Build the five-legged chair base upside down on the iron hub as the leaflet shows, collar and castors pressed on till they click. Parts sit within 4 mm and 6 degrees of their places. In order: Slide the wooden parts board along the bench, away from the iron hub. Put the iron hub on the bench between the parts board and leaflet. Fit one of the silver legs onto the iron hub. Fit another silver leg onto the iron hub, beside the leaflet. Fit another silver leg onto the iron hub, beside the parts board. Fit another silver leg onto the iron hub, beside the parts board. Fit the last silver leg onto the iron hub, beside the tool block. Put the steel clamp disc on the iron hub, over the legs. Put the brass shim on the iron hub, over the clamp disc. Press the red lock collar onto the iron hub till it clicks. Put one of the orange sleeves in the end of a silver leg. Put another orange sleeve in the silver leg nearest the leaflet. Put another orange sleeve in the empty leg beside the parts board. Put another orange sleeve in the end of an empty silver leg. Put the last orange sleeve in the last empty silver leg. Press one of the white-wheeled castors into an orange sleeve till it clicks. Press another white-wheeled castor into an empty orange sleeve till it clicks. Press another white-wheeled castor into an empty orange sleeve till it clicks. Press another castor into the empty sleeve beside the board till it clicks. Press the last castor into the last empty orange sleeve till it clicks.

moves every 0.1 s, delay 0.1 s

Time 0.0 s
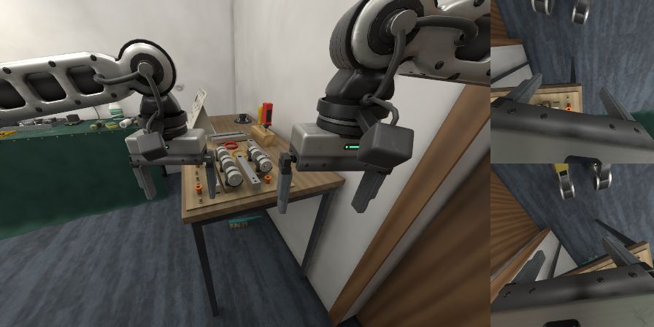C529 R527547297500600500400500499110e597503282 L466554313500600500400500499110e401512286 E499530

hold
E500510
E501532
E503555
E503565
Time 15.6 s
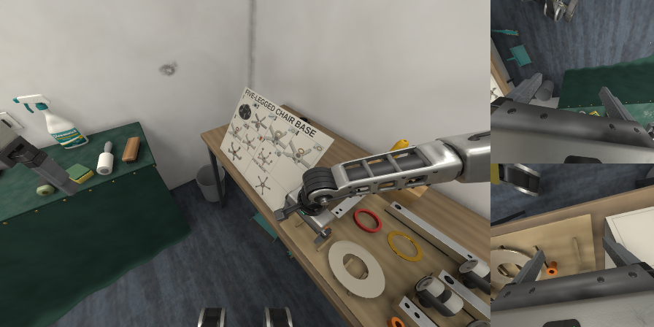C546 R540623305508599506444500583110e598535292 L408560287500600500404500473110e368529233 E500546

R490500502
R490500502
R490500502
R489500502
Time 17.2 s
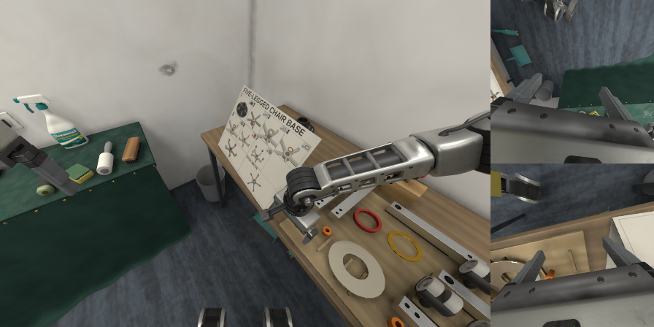C546 R533623305509599506444500583110e591535296 L408560287500600500404500473110e368529233 E500546

R495501507
R493500504
R492500502
R493499500
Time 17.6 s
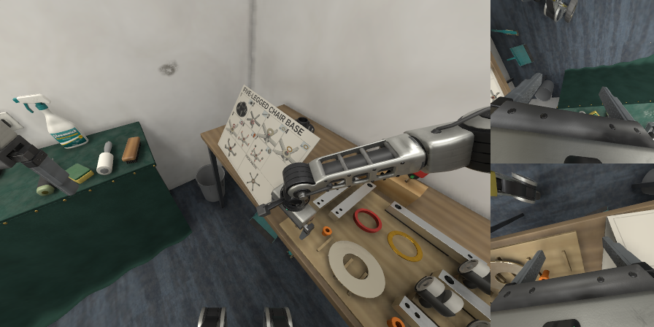C546 R530623307509599506444500583110e589535298 L408559287500600500404500473110e368529233 E500546

R496499497
R502497493
R507496490
R506497493
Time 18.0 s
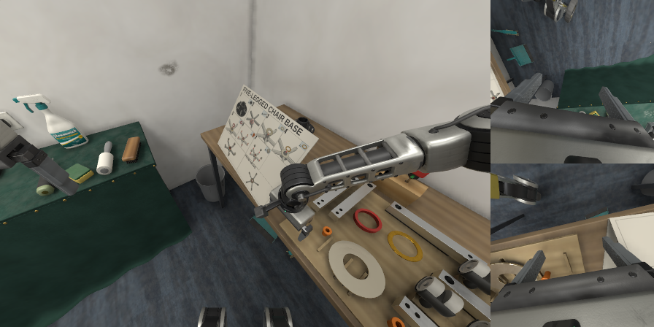C546 R530622305509599506444500583110e590535297 L408559287500600500404500473110e368529233 E500546

hold
hold
hold
R508490497500502500500
R519482495500505500500
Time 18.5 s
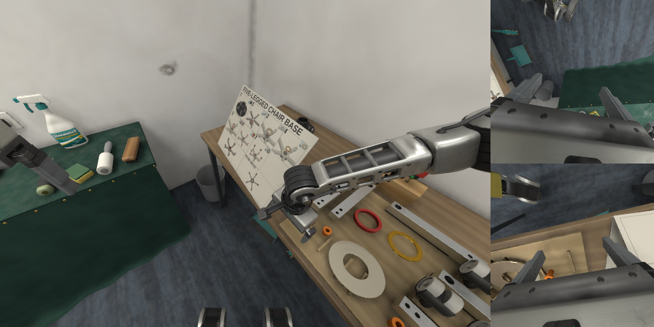C546 R531621304509599506444500583110e592534296 L408559287500600500404500473110e368529233 E500546

R535483497500513501500
R550490500500521501500
R558495501500525500500
R559498504500527500500e539495457
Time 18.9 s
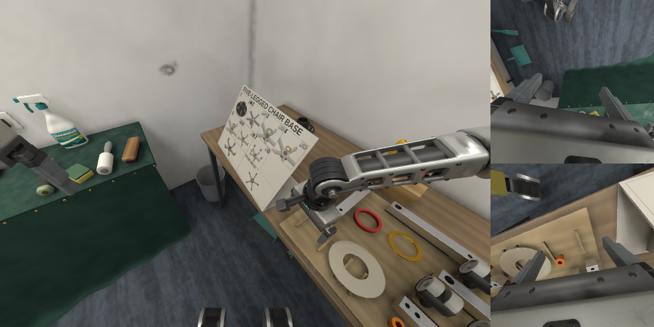C546 R548615303509600504465500594110e609530282 L408560287500600500404500473110e368529233 E500546

R555500513500530501500e528496463 L499500500
R551501524500533501500e519499473
R544501535500535500500e506499490
R536500545500535500500
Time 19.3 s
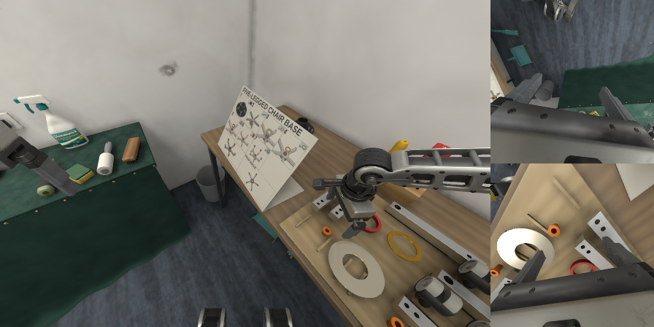C546 R572615310509600499511500599110e618529270 L408560287500600500404500473110e368529232 E500546

R526498552500534500500
R520499554500533500500
R515499557501531500500
R511499557502529500500
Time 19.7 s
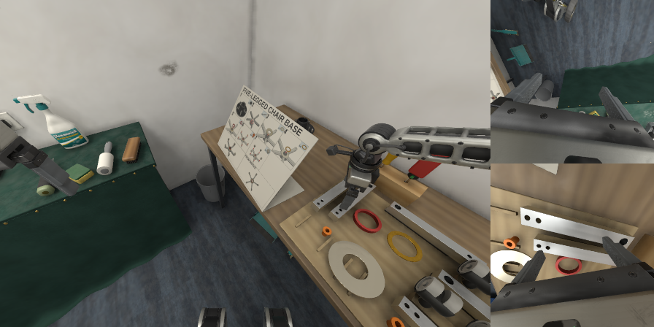C546 R583615333507600495558500581110e611531280 L408560287500600500404500473110e368529232 E500546

R508499552502526500500
R505500543501521500500
R502500525501512500500
R500500509
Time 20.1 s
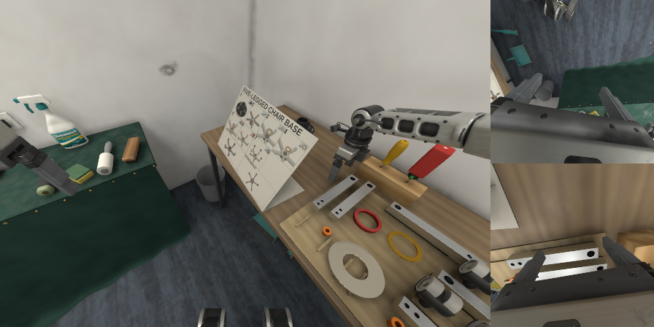C546 R586614353504600494583500556110e600535291 L408560287500600500404500473110e368529232 E500546

hold
R500500500
hold
hold
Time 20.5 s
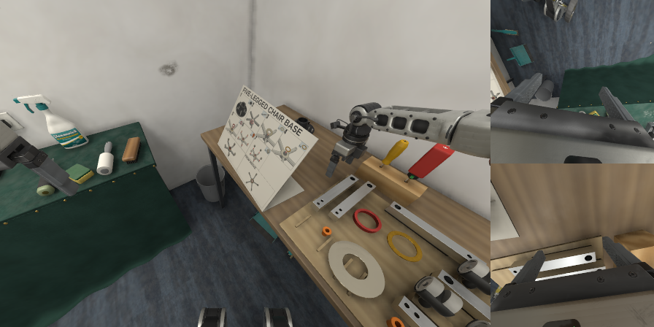C546 R586614354504600495583499555110e600535291 L408560287500600500404500473110e368529232 E500546

hold
R500510500
R500521500
R500528500499499500500
R500528500
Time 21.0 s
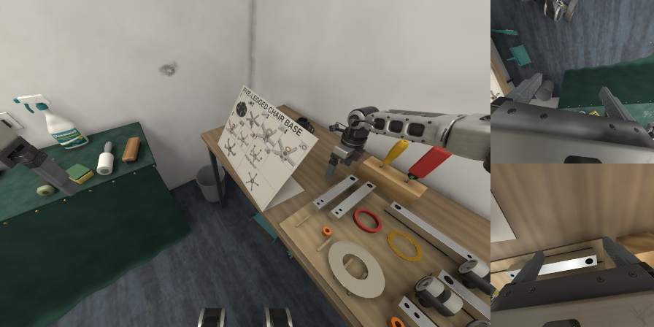C546 R586620354504600495583500555110e597539292 L408560287500600500404500473110e368529232 E500546

R500526500
R500521500
R500512500
hold
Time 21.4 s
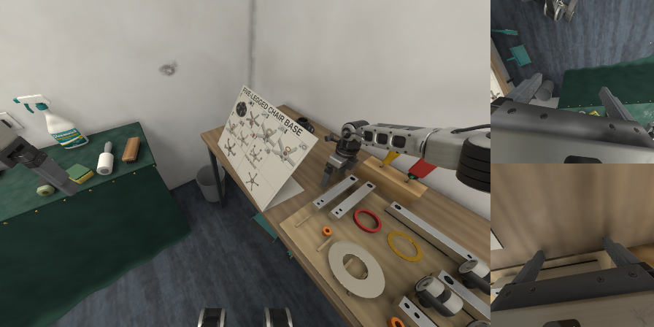C546 R586630354504600494583500556110e594544293 L408560287500600500404500473110e368529232 E500546

hold
hold
R500500500
R500502500
R500503500
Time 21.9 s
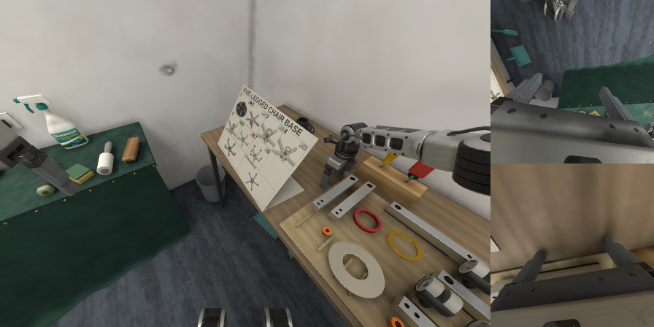C546 R586631354504600494583500556110e594544293 L408560287500600500404500473110e368529232 E500546

R500504500
R500504500
R500500500
hold
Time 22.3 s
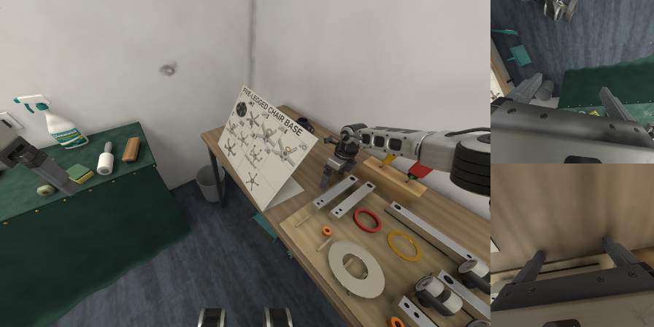C546 R586631354504600494583500556110e594544293 L408560287500600500404500473110e368529232 E500546

hold
hold
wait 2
R501500497
R502499494500500501500
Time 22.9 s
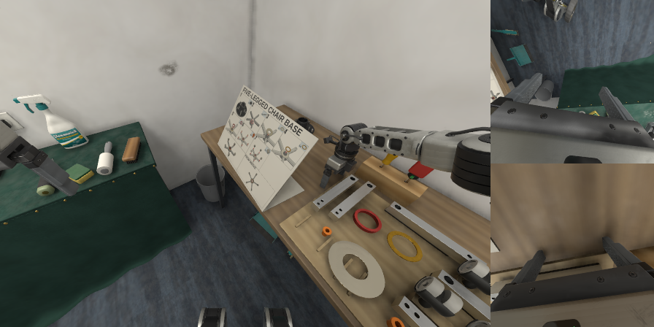C546 R586631353504600494583500556110e595544293 L408560287500600500404500473110e368529232 E500546

R504499493
R504499494
R504500494500501500500
R506500492
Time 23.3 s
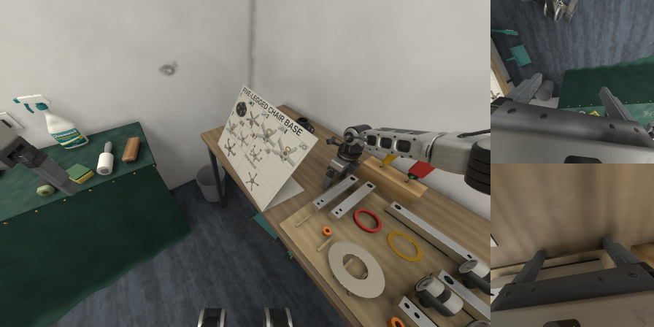C546 R587631351503600495583500555110e598543291 L408560287500600500404500473110e368529232 E500546

R509501490499501499500
R512502487498502499500
R515503483
R516503483498503498500
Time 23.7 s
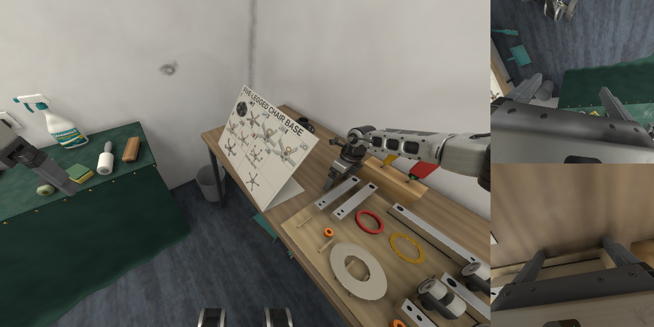C546 R589630349502600496584501554110e602542288 L408560287500600500404500473110e368529232 E500546

R514502484498503498500
R515502483497503498500
R516503482497503499500
R516503480497504499500
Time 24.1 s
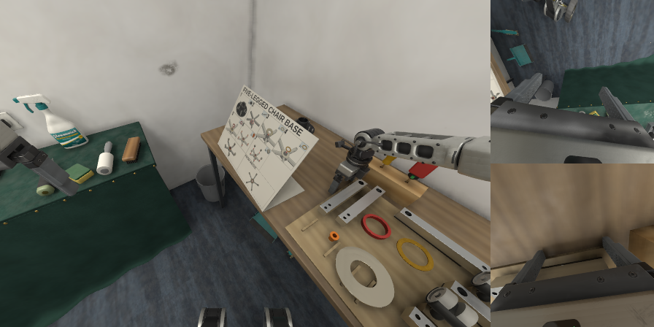C546 R593630345502600497585500552110e606541284 L408560287500600500404500473110e368529232 E500546

R516503480
R516502481497504498500
R516503481497504498500
R516503481497504498500
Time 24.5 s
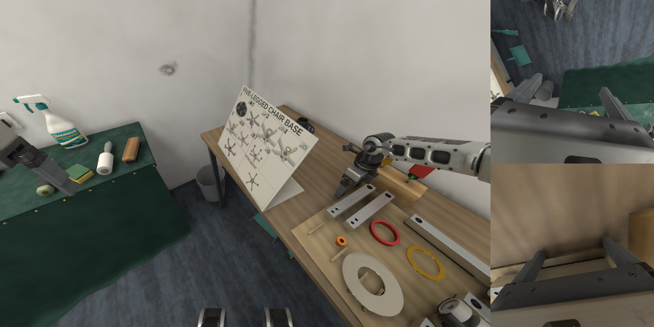C546 R597630340502600497587500549110e610540280 L408560287500600500404500473110e368529232 E500546

R516503481497504499500
R516502481497504499500
R515502481497504499500
R515503481497505498500
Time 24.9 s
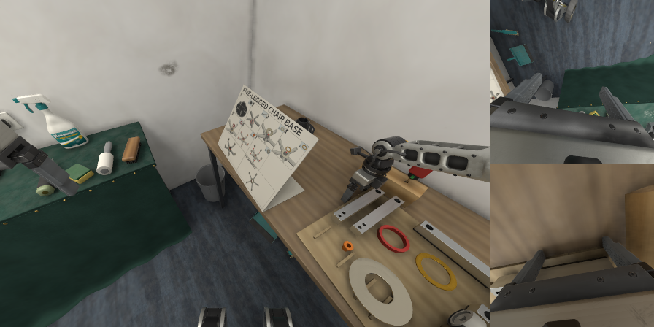C546 R601630335501600496588500547110e613539276 L408560287500600500404500473110e368529232 E500546

R516503481497505498500
R516502481497505499500
R516502481497505499500
R515503480497505499500
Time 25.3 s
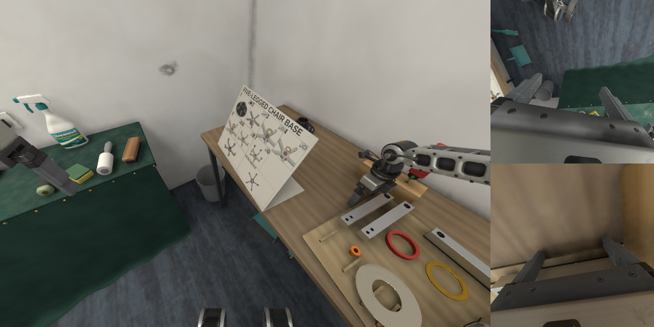C546 R606630330501600496590500543110e616538271 L408560287500600500404500473110e368529232 E500546

R515503480497505499500
R516503480497505499500
R516503480496506498500
R516503479496506498500
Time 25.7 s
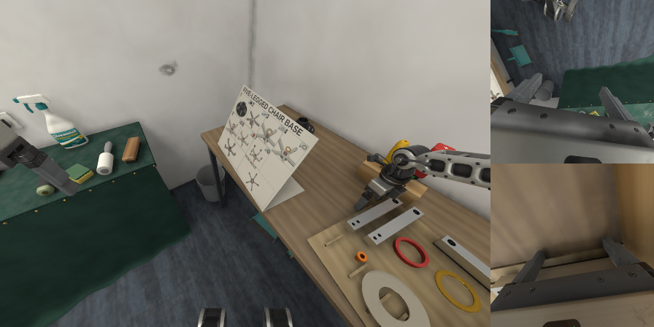C546 R610630326501600496591500541110e619538267 L408560287500600500404500473110e368529232 E500546

R515503479497506499500
R515503479497507499500
R515502480497507499500
R516502480496507499500
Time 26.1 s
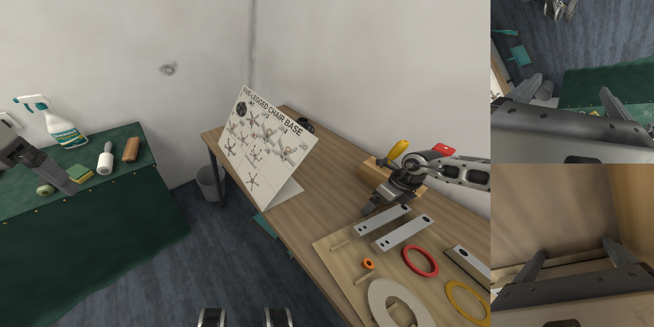C546 R614630321501600496593500537110e621537262 L408560287500600500404500473110e368529232 E500546

R516502480497507499500
R516503480497507499500
R515503480497507499500
R515503480496507498500
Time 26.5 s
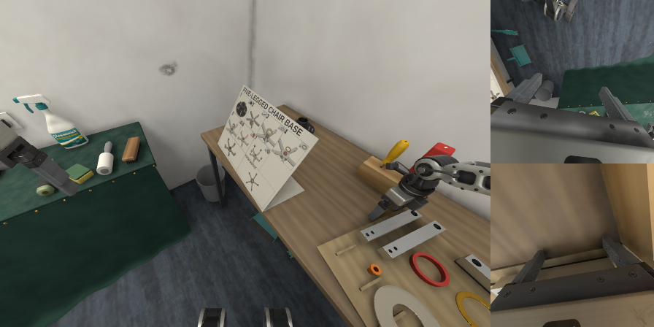C546 R619630316501600496595501532110e623536258 L408560287500600500404500473110e368529232 E500546

R514503480496507499500
R513502481497507499500
R512502482497506499500
R511502483497506499500
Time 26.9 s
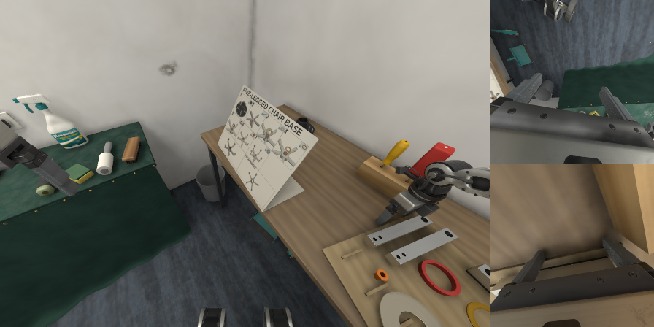C546 R623630312501600496596500528110e624536254 L408560287500600500404500473110e368529232 E500546

R510502485497506500500
R509502487
R505499494
R501494501497504499500
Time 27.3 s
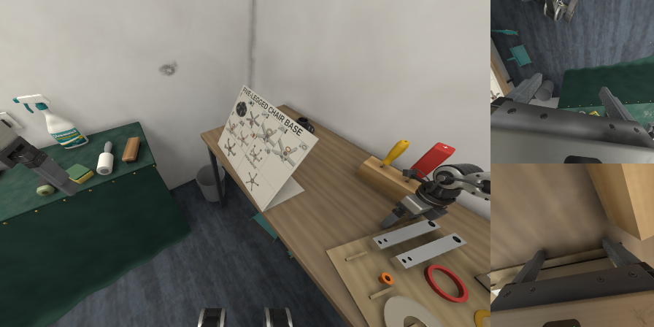C546 R625630310501600495597501526110e625536252 L408560287500600500404500473110e368529232 E500546

R500479503
R500467504
R500466504
R500475502
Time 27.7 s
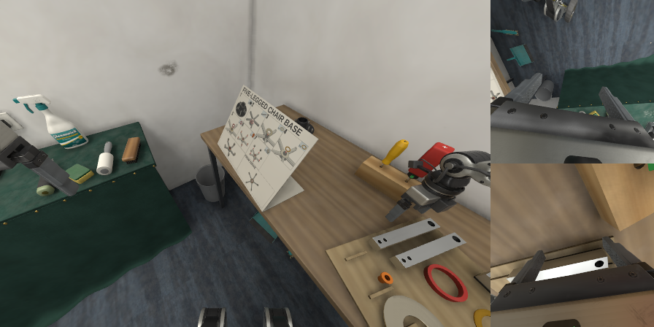C546 R625619312502600494597500523110e626533250 L408560287500600500404500473110e368529232 E500546

R499487501
R500496501
hold
hold
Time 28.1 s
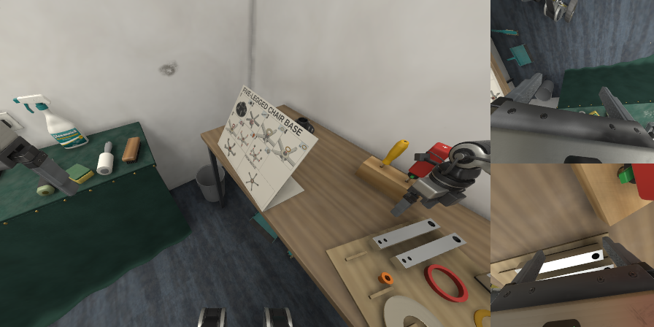C546 R625615312501600493597500522110e626533249 L408560287500600500404500473110e368529232 E500546

hold
R499498498500501500460 L513510507500489500460
R498497496500502500460 L526521515499477500460
R498496495500503500460 L535528519499470500460
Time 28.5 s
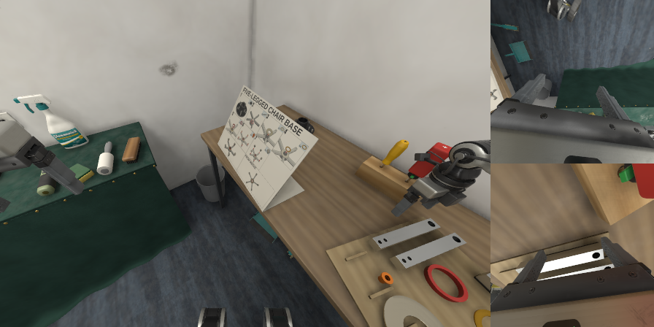C546 R625615311501600493598500521074e626533248 L413564291500600500409500458070e368528238 E500546

R497494494501503500460 L539530520499466499460
R496492492501503500460 L542532518500464499460
R496492490501504501479 L543532515500463499484
R496491489501506501500 L544532513500463499500e516497545
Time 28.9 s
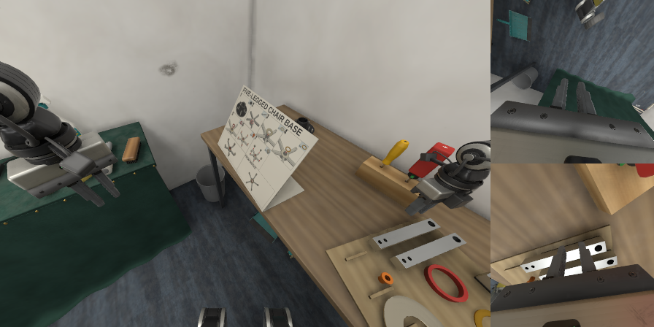C546 R623612308501600495599500516014e627532243 L430578298501600499442500418014e372526256 E500546

R495490488501506500500 L544533511500463498500
R494489488500506500500 L544533508500463498500
R494488487500506500500 L544533505500463498500
R494489488501506500500 L545532504501463499500
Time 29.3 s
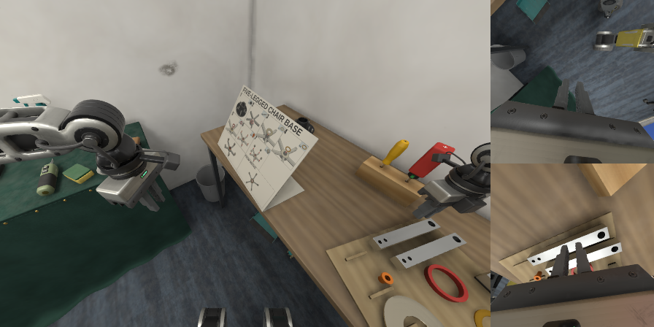C546 R621607303500600496600500507014e628531236 L449592302503600499493499400014e381528275 E500546

R495490489501505500500 L545532501501462499500
R496492491501504501500 L545533498501462498500
R496493491500504501500 L545533496501463498500
R496494492500504500500 L545532493501464499500e541523529
